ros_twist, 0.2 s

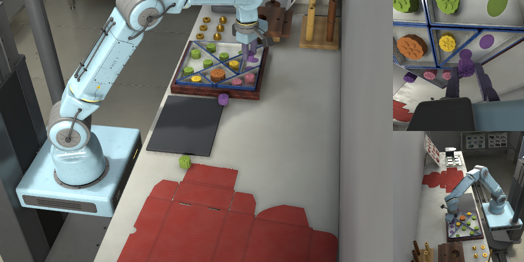R 519 303 74, 0 0 -100, 51 86 0, 27. Camera 694 -1077 942, -19 75 -64, 98 20 -6

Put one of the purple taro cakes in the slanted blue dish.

twist: {linear: {x: 0.004, y: 0.010, z: -0.035}, angular: {x: -0.01, y: 0.01, z: 0.02}}
gripper: {position: 0.027}
